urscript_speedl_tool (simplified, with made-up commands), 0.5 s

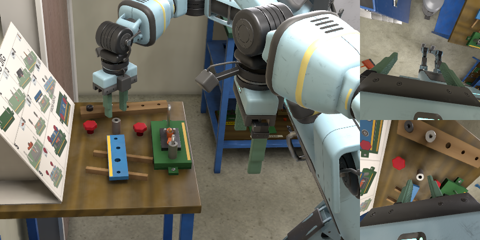R -134 799 1235, 0 100 0, 70 0 71, 39. L 138 541 744, 0 100 0, -9 0 100, 110. Base. Camera 876, 3 56 83, 100 -5 0

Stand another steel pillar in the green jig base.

right: speedl(in_tool([-0.002, 0.001, 0.062, -0.01, -0.02, 0.02]), a=5)
right: rq_move(164)
left: speedl(in_tool([0.000, 0.000, 0.000, 0.00, 0.00, 0.00]), a=5)
left: rq_move(0)
set_base([0.000, 0.000, 0.000])
